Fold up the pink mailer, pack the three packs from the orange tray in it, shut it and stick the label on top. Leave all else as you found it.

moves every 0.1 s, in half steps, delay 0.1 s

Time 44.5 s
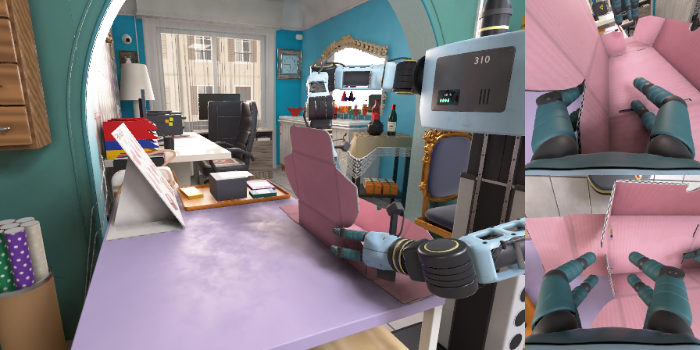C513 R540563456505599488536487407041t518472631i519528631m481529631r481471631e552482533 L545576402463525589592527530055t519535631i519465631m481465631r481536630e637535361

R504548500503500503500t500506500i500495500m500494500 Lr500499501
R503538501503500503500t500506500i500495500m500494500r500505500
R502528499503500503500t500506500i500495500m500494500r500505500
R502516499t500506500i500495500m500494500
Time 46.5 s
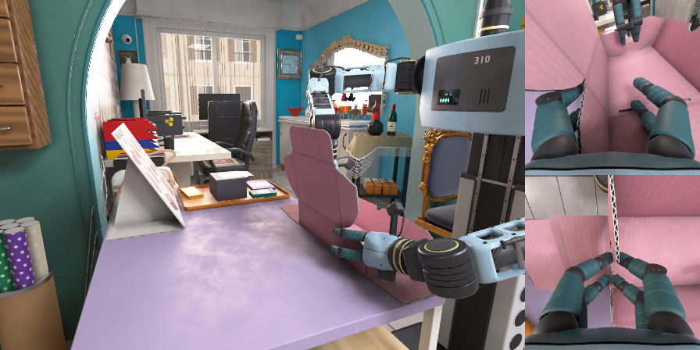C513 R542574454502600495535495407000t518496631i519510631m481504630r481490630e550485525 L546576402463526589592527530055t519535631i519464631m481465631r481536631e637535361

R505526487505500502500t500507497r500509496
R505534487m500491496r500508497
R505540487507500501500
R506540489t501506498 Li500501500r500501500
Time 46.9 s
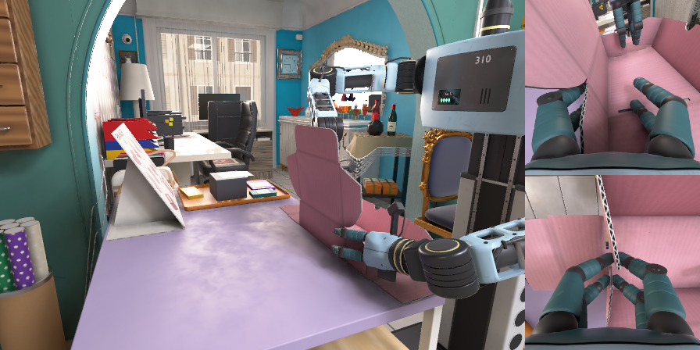C513 R542577451500600498535498406000t518496630i519510631m481504630r481490630e549487520 L546576402463525589592527530051t519535631i519468631m481465631r481535631e637535361

R508534492504500500500r500508497 L500502500i500497500
R507526497m500493497 L502500499
R504518498502494499500 L508500499498494501500i500497500
R499512498502486499500 L517500499498486501500i500498500
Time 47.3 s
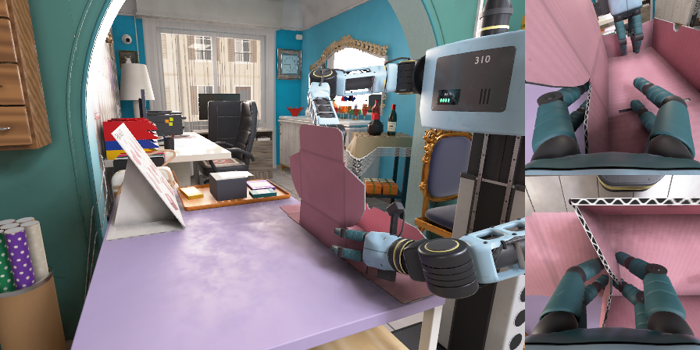C513 R542580450500600500535500406000t517496631i519511631m481503630r481488631e549489517 L546576402463526589592527530053t519535631i519466631m481465631r481535631e638535361

R495508498500478500500 L526500500498480501500r500501499
R490508496500474500500m500495498 L532500500499476503500
R487508495500476500500 L530500500501476502500
R487508495500478500500 L526498500500478500500r500502500
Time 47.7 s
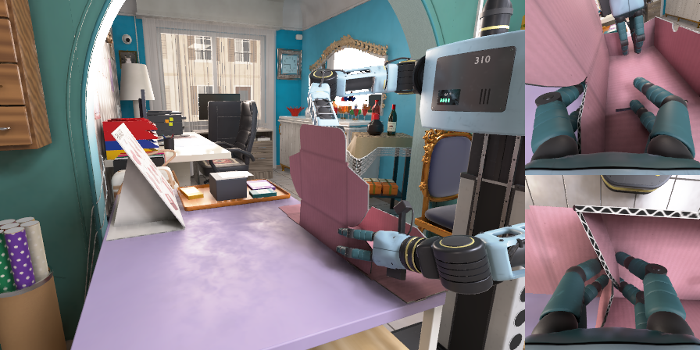C513 R541581449500600500546500411000t518496631i519511631m481503630r481488631e549489516 L550576402453526584587528540055t519535631i519464631m481465631r481535631e649536358

R490512498 L520490500500482500500
R494516500500492500500 L516482496500488500500
R497520503 L523478467
R497522503i500488495m500492496 L537480433
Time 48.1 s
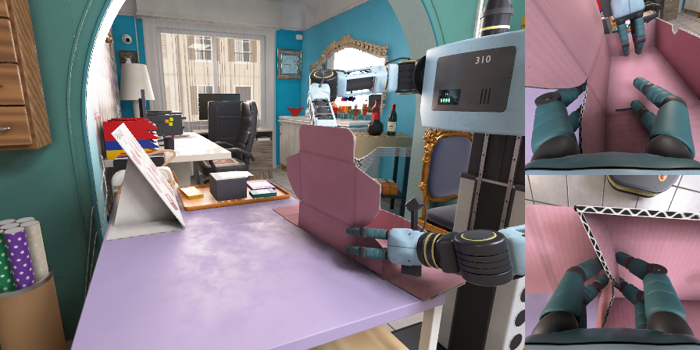C513 R540581449500600500553500415000t518496631i519510631m481504630r481488631e549490515 L553574401445527579583528548056t519535631i519463631m481465631r481536631e656535356

L552484396i500502500r500500501e546468464
L559488380e546464464
L546492403r500499500e533470471
L529494438499502503500
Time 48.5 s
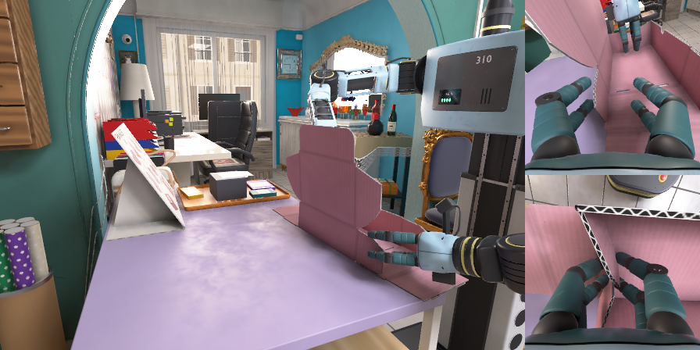C513 R540581449500600500553500415000t518496631i519511631m481503630r481488631e549490515 L562571384444527579583528549055t519535631i519464631m481465631r481536631e664530350

L511498474484508513500
L501498491465516525500
L497500499451522533500
L498498501444526536500
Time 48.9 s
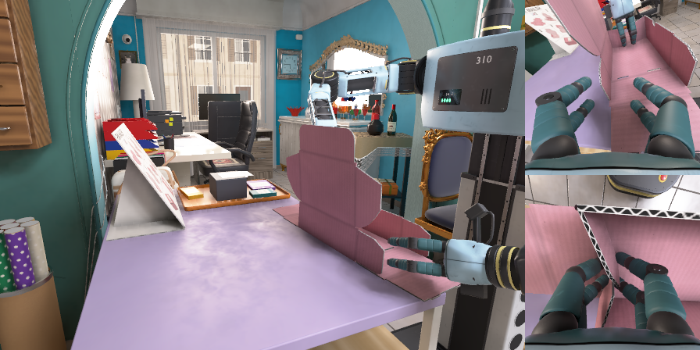C513 R540581449500600500553500415000t518496631i519511631m481503630r481488631e549490515 L565570379446531578582541540055t519535631i519464631m481465631r481535631e665528349

L496494502436534544500
L496490502427542550500
L496488502430546546500
L496490502439544541500
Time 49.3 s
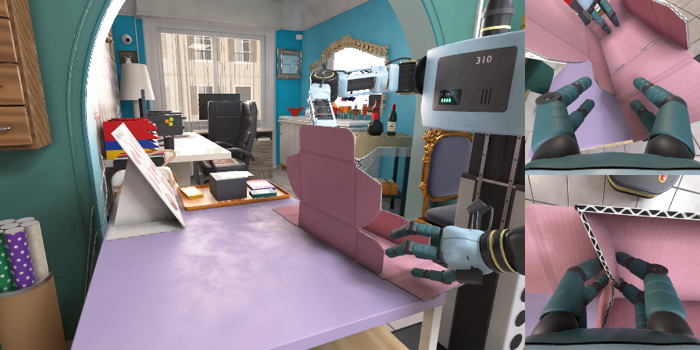C513 R540581449500600500553500415000t518496631i519511631m481503630r481488631e549490515 L565570379451547573572570502055t519535631i519464631m481465631r481535631e665525346

L496492502447542533500
L496492502450542531500e486480486
L496492502451544529500e484480487
L496492502453546528500e482482488
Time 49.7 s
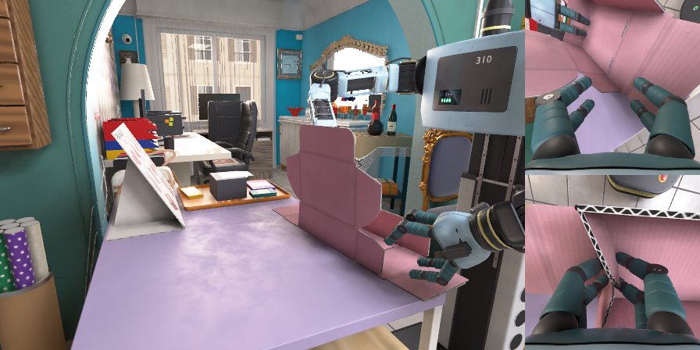C513 R540581449500600500553500415000t518496631i519511631m481503630r481488631e549490515 L565569379458561567552577462055t519535631i519464631m481465631r481535631e662521344

L497494503455546527500
L496494502457548527500
L496496502458550524500
L496500502457552522500
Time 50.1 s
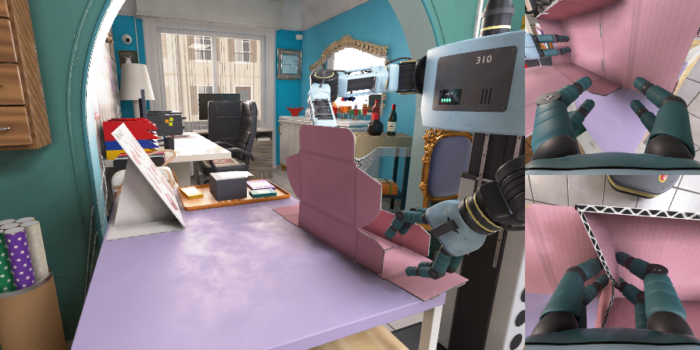C513 R540581449500600500553500415000t518496631i519511631m481503630r481488631e549490515 L565568379465572559524568431055t519535631i519464631m481465631r481535631e659520342

L496502502459554521500
L496504502459556521500
L497512499455568523500
L497520499449580523500
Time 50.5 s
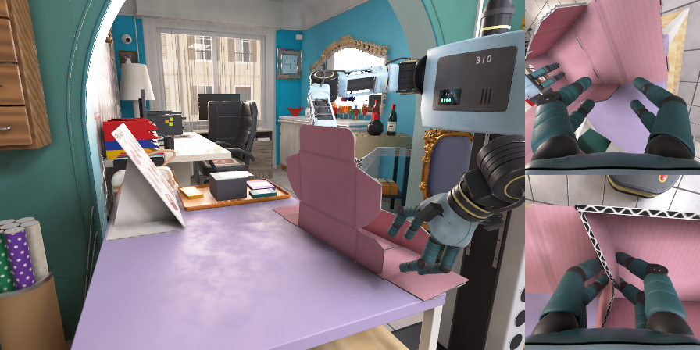C513 R540581449500600500553500415000t518496631i519511631m481503630r481488631e549490515 L565569379474583549485547413055t519535631i519464631m481465631r481535631e654519342

L497528497452582520500
L497530497460574514500
L498532496467568509500
L498530496471560508500
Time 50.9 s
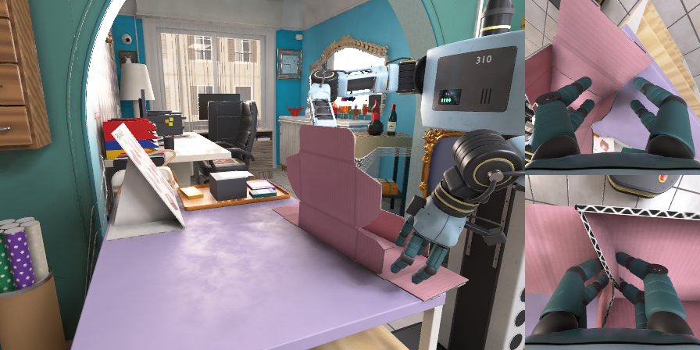C513 R540581449500600500553500415000t518496631i519511631m481503630r481488631e549490515 L565573378483591538447524419055t519535631i519464631m481465631r481535631e648520343

L499522498479542507500
L498510501488522503500
hold
L498500501
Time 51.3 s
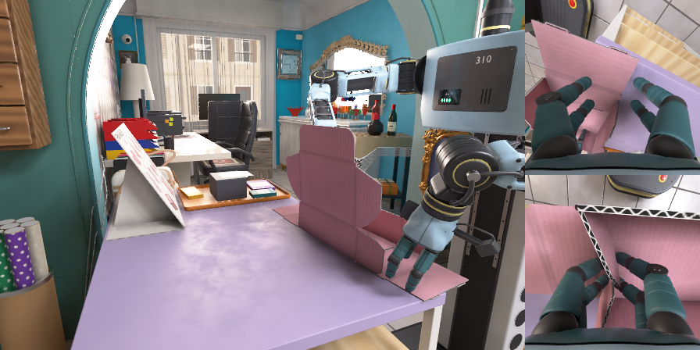C513 R540581449500600500553500415000t518496631i519511631m481503630r481488631e549490515 L565576377489595530428513431055t519535631i519464631m481465631r481535631e645520344

hold
hold
L483506522503508501500t500497500i500504500m500504500r500496500
L472510542504516500500t500494499i500509499m500509499r500491499
L475510549504522500500t500498500i500503500m500503500r500497500
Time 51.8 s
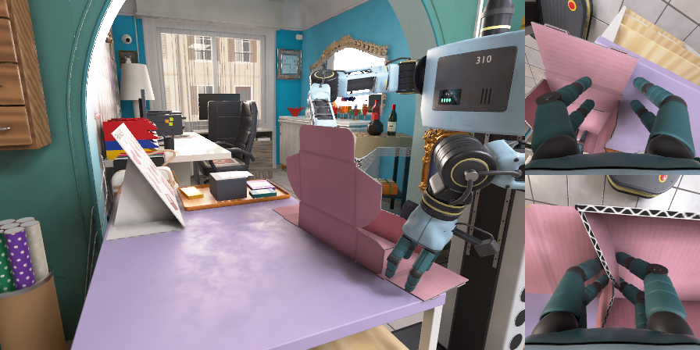C513 R540581449500600500553500415000t518496631i519511631m481503630r481488631e549490515 L564577379489594531427514433052t519534631i519466631m481466631r481534631e643521346

L494508544500522500500i500499500m500499500r500501500
L525506539496520500500i500497500
L546502544494518500500i500498500
L550502548488516498500m500499500
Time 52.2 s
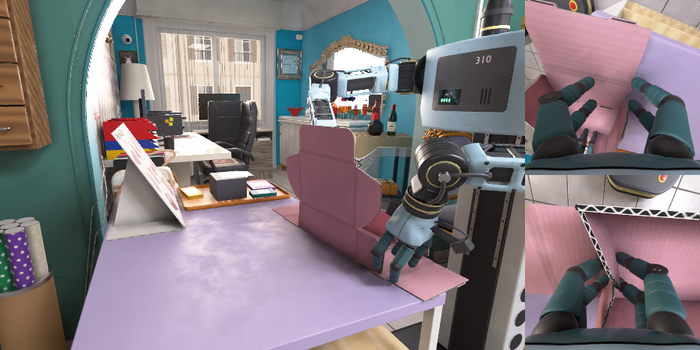C513 R540581449500600500553500415000t518496631i519511631m481504630r481488631e549490515 L564578386493595532419513443049t519533631i519467631m481468631r481533631e641522347

L541500557484516498500
L524500564480516500500r500498500
L508498570482516503500
L489500572485512506500r500497500
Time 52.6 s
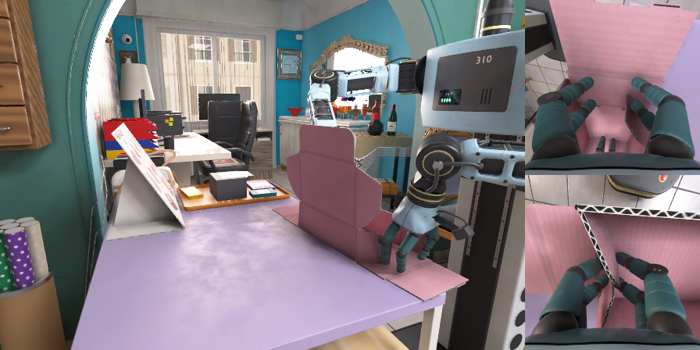C513 R540581449500600500553500415000t518496631i519511631m481504630r481488631e549490515 L571578397496597522413507451050t519533631i519467631m481467631r481535631e640524349

L474498567489506509500r500496500
L474498548493502509500
L484498520497500508500r500497500
L508496473500500506500m500499500
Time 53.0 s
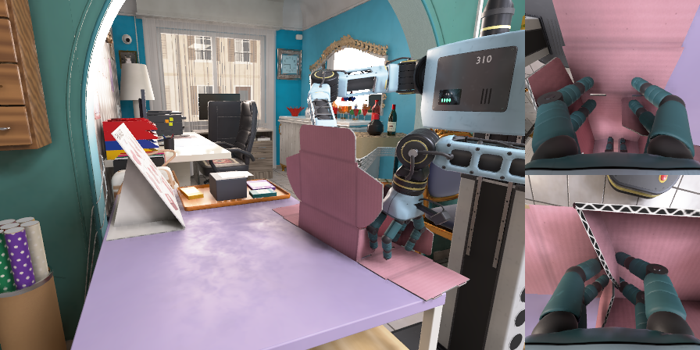C513 R540581449501600500553500415000t518496631i519511631m481504630r481489630e549490515 L567578405492598517412501453050t519533631i519467631m481468631r481532631e634526353

L530492431502500506500
L549494393503498512500r500501500
L559496382501496519500r500502500
L565500412501496519500
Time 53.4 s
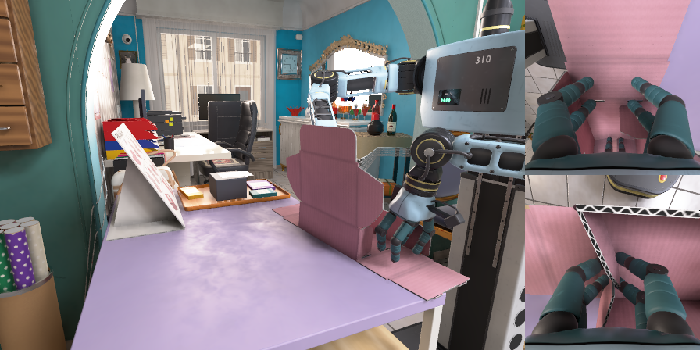C513 R540581449501600500553500415000t518496631i519511631m481504630r481489630e549490515 L574577391485597518413496452050t519533631i519467631m481467631r481532631e648520344

L572502459500498515500
L578504515
L579508554
L544510569
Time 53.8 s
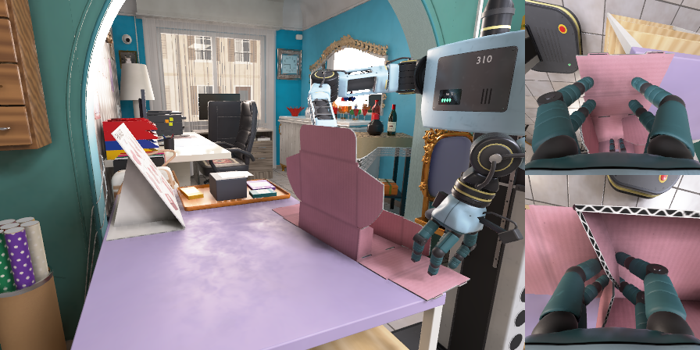C513 R540581449500600500553500415000t518496631i519511631m481504630r481489630e549490515 L587577389478596518414489451050t519533631i519467631m481467631r481533631e662513339

L497510562
L451508529
L427504496
L417500478497500499500
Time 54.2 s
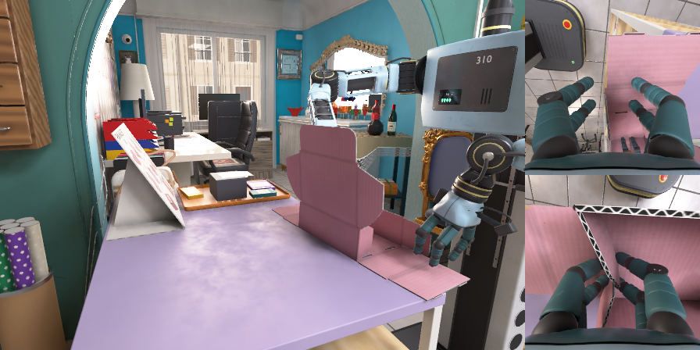C513 R540581449500600500553500415000t518496631i519511631m481504630r481489630e549490515 L585578396478596518413490451050t519533631i519467631m481467631r481533631e657519342

L419496482497500497500
L424496499496500495500
L430496518498500490500m500502500
L437500531500502485500m500503500
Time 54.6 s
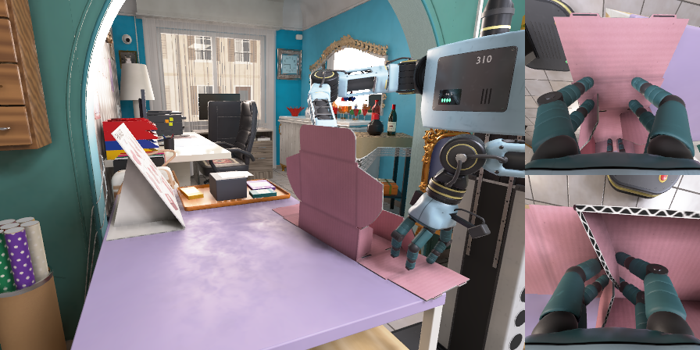C513 R540581449500600500553500415000t518496631i519511631m481504630r481489630e549490515 L571578394482597516413492451050t519533631i519467631m481465631r481533631e646522346

L447502535504504483500
L466502527504502488500m500504500
L483500516
L494500507499500498500
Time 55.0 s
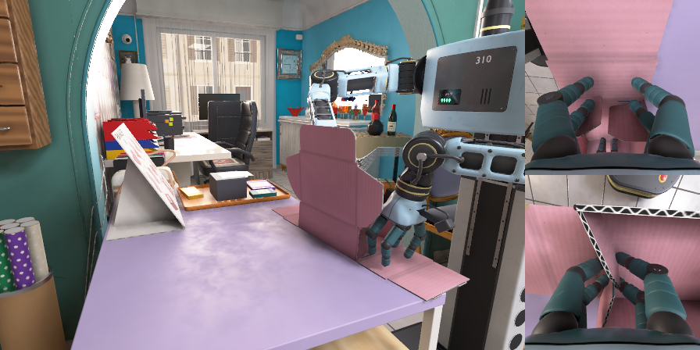C513 R540581449500600500553500415000t518496631i519511631m481504630r481489630e549490515 L564578398490598518412500453050t519533631i519467631m481466631r481533631e636525351

hold
hold
hold
Lm500502499
hold
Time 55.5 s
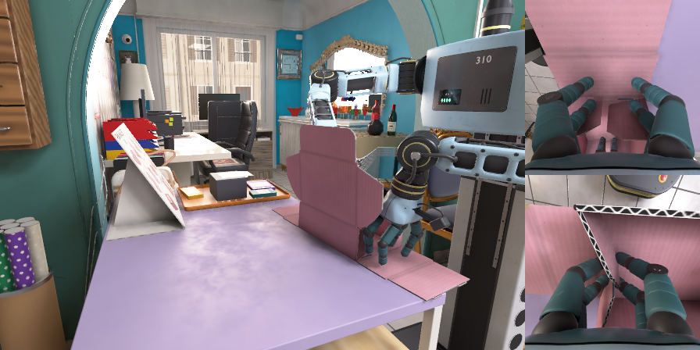C513 R540581449500600500553500415000t518496631i519511631m481504630r481489630e549490515 L564578399490598518412500453050t519533631i519467631m481468631r481533631e636525351

L496502500
L494502500m500501500
hold
hold
Lm500500501
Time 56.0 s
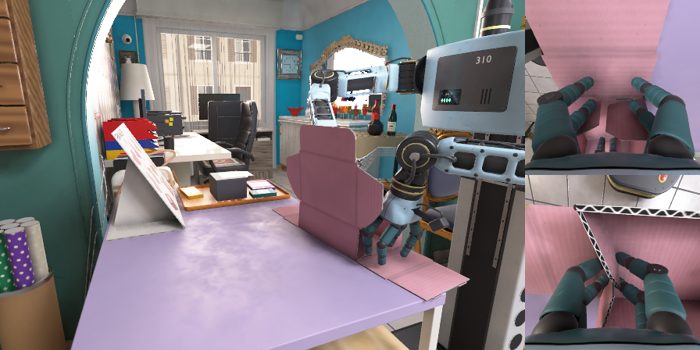C513 R540581449500600500553500415000t518496631i519511631m481504630r481489630e549490515 L563578399490598518412500453050t519533631i519467631m481468631r481533631e635525351

Lm500500501
Lm500499500
L501500513497498499500t500505500i500495500m500494500r500505500
L505500533495498498500m500493499
L502500551492498497500m500493499
L493500561491498495500m500494499
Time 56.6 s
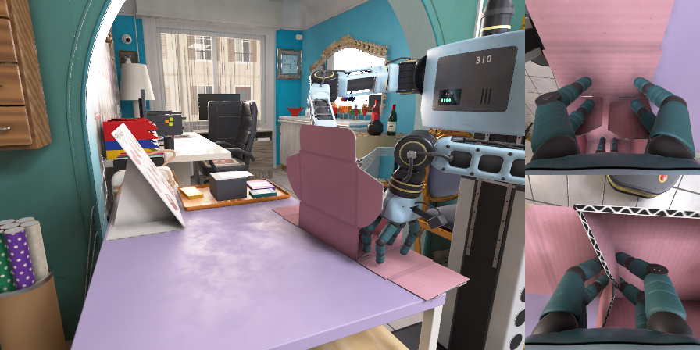C513 R540581449500600500553500415000t518496631i519510631m481504630r481489630e549490515 L564578403491598515412499452058t519537631i519463631m481463631r481537631e633526353

L483500563m500495500
L477500559494500496500r500501500
L481502543
L491502515r500502500
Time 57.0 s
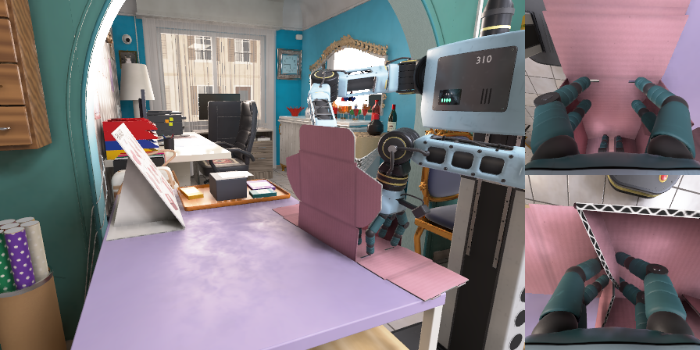C513 R540581449500600500553500415000t518496631i519510631m481504630r481489630e549490515 L561578411493599513413500451059t519538631i519463631m481460631r481537631e626527359

L506506489m500499500
L518508466m500500501
L527508454m500501500
L526504448
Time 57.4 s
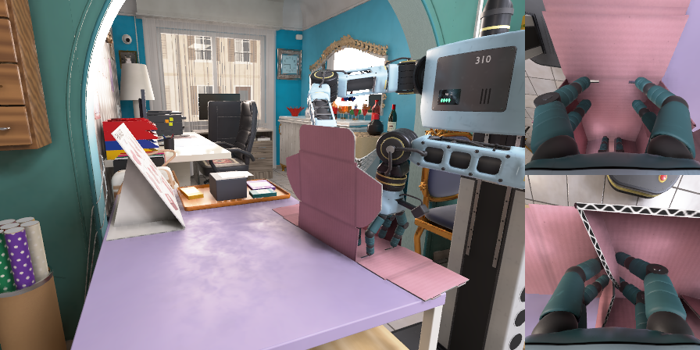C513 R540581449500600500553500415000t518496631i519511631m481504630r481489630e549490515 L563579408493599512413500451059t519538631i519463631m481460631r481538631e629527357

L526502448
L525500451m500501500
L526496452503500501500
L525490451505500502500r500499500
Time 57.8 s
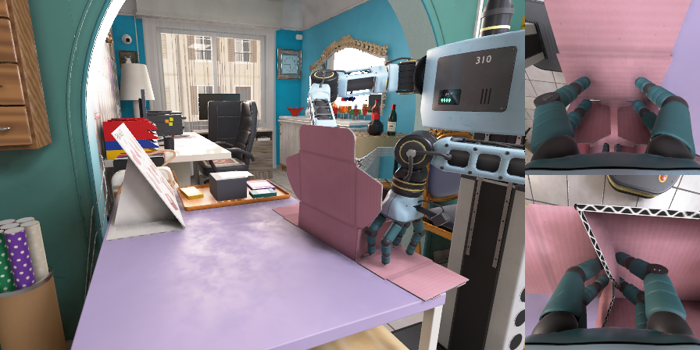C513 R540581449500600500553500415000t518496631i519510631m481504630r481489630e549490515 L568579399492599512413499452059t519538631i519463631m481461631r481539631e636525351

L533480443516500506500
L540470436530500514500
L546464433541482515500
L543468437549450508500
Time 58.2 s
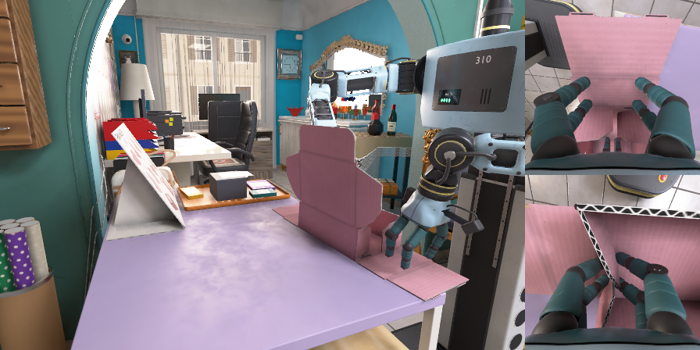C513 R540581449500600500553500415000t518496631i519510631m481504630r481489630e549490515 L575574389485595526414500450059t519538631i519463631m481462631r481538631e651518342

L540476444554422495500
L534480451558408484500
L533484454564404476500
L533486454569404469500
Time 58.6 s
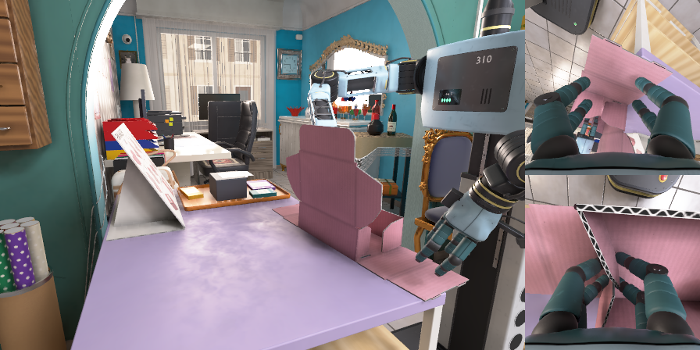C513 R540581449500600500553500415000t518496631i519510631m481504630r481489630e549490515 L582570380470583548454531417059t519538631i519463631m481462631r481538631e669507337

L537492448573406463500
L538504441574412460500
L543520430574420459500
L548540422573430457500
